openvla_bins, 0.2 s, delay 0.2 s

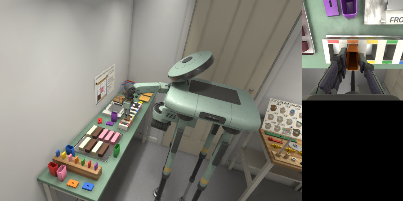R -188 121 1382, -14 84 53, 26 -48 84, 25. Base. Camera 947, 14 -84 -53

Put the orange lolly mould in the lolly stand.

128 128 128 128 128 128 81 128 128 128
